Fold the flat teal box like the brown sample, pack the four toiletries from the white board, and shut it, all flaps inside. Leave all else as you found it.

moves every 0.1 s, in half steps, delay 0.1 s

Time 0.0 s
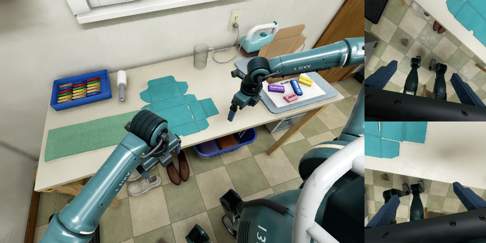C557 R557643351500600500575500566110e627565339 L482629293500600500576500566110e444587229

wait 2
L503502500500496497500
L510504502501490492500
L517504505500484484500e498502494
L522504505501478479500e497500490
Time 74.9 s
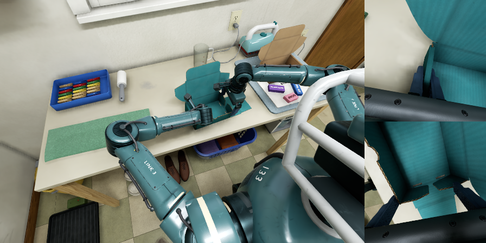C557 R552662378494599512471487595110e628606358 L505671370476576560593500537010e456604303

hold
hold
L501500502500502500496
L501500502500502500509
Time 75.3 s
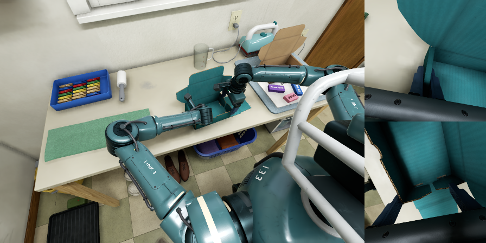C557 R552663378495599511470488595094e628606358 L505671370476576560593501537009e456604303

hold
R503514497495500497500
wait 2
R502514499495500497496 L500502500499500498504
L500506500
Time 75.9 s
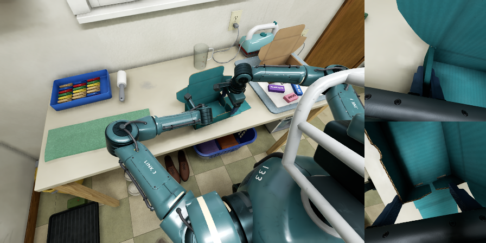C557 R552663378495599511470488595094e628606358 L505671371476576560593500536010e456604303

R502514499 L500514500
R503512497493500498500 L501522502e503506503
L501532502
L501540502
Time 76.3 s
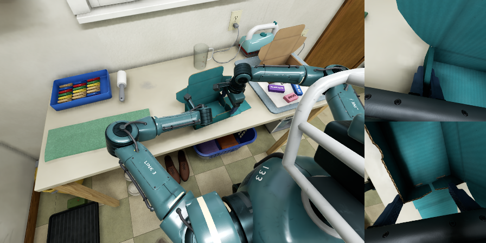C557 R552663378495599511470488595091e628606358 L504671371476576560593500537009e456604303

R503514500 L500544500497502503500
L499542498494502505500
L496542498492502509500
L493542498491500515500
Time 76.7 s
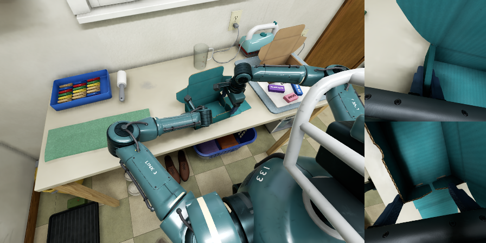C557 R552663378495599511470488595091e628606358 L505673371476576560593500537010e456605303

hold
hold
hold
L490540498494498515510
L489540496491498520500
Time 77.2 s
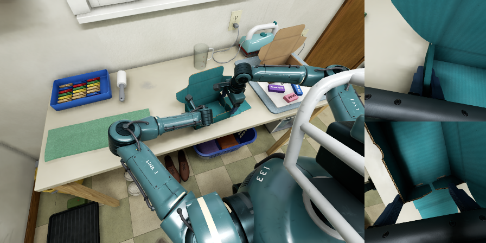C557 R552663378495599511470488595091e628606358 L504673370475576559594504535010e457605304

L486538496490496523500
L487534497495496522500
L489534499498496520500
L489534499498496517500
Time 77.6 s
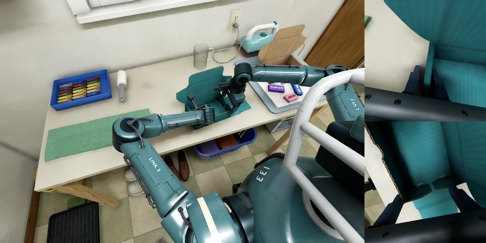C557 R552663378495599511470488595091e628606358 L503674370468577555593515534022e460604306

L489534499500494516500e522506518
Le521512517
hold
hold
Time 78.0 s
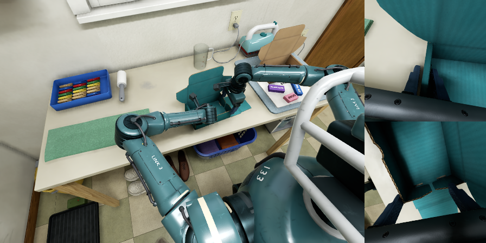C557 R552663378495599511470488595091e628606358 L503674370465577554592519533022e461603307

hold
L494522499506494501506
L498510501508494491500
L501500502512496486500
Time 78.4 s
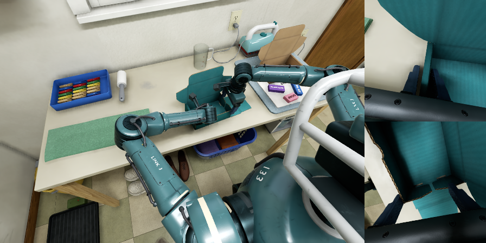C557 R552663378495599511470488595091e628606358 L504674370468578554593515534028e460603306

L503490503515498483500
L504484505513498484500
L504484505508498488500e488492489
L503490503505500493500
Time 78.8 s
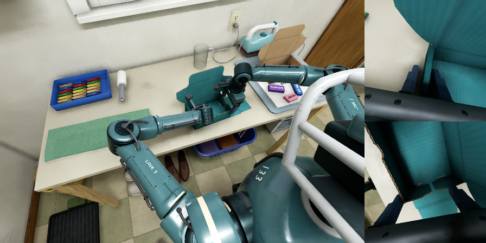C557 R552663378495599511470488595090e628606358 L505671370476577559593501536028e456603303

hold
L498502501
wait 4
L498504504
hold
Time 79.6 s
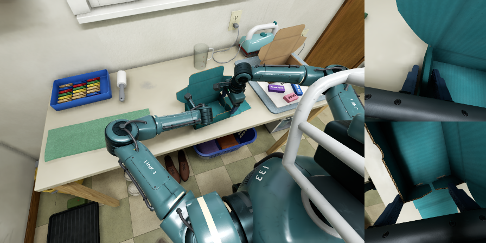C557 R552663378495599511470488595090e628606358 L505670370477577560593500536028e456603303

hold
hold
R503512500496500498503 L498504501500500500482
R503510500
L496504501
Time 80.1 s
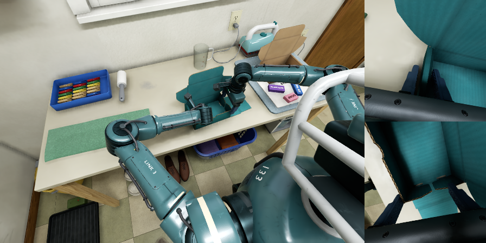C557 R552663378495599511470488595090e628606358 L505670371477577560593500536025e456603303

L497506503
L500514503500500500497
L501524502
L500534503500500500495
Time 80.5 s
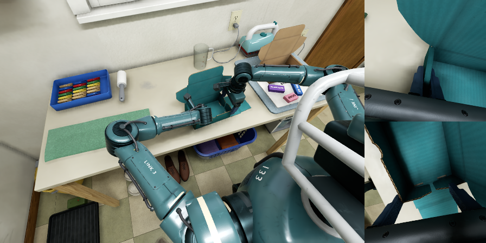C557 R552663378495599511470488595094e628606358 L504671371477576560593500536009e456604302

L499542506
L498548507
L496554508
L496552508
